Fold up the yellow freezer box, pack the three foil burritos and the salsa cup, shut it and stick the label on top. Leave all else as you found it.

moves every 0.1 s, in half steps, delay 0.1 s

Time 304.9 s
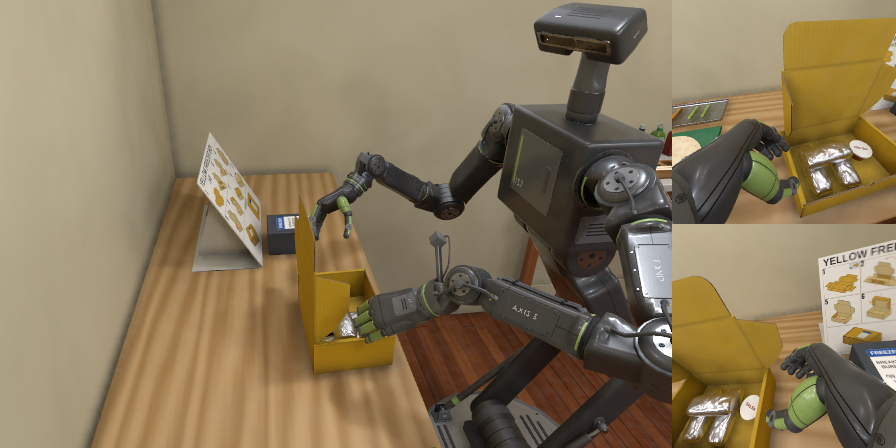C528 R494653527501563423401509507063t515508624i521585626m504585625r488586621l473588609e581657585 L523657447482586548597508522039t515480624i521426625m504426625r488426621l473423610e609617376

R433500536471516488500 L511510577467516504500
R432498537473516486500 L505510583467516504500
R450498527478512490500 L503512584467516504500
R479496512 L505512583467516504500
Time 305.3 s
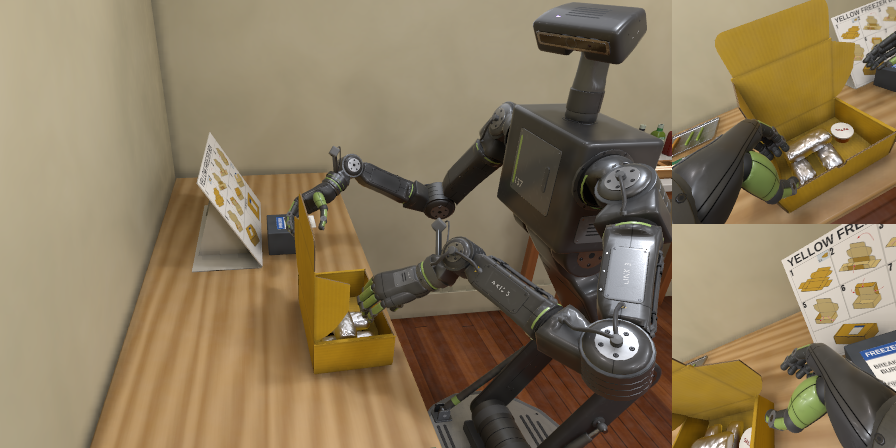C528 R480653534497547412403521514063t515508624i521585626m504585625r488586621l473588609e576655582 L525660461484594530599514510039t515480624i521426625m504426625r488426621l473423610e597623383

L505512580467516504500e421522577
L506512581467516504500e421514586
L505508564474512504500
L502504530
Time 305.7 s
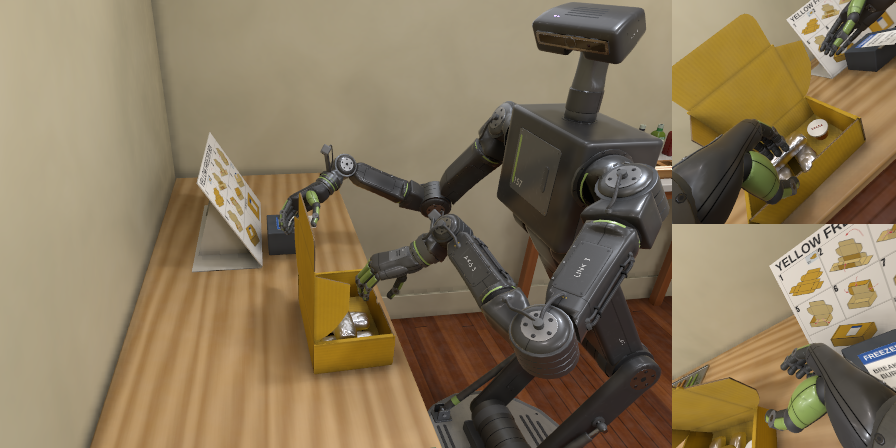C528 R477652535496543410404523515063t515508624i521585626m504585625r488586621l473588609e574655581 L525663481483598505598517492039t515480624i521426625m504426625r488426621l473423610e576629403

L501500504497500500500
hold
hold
R502498499
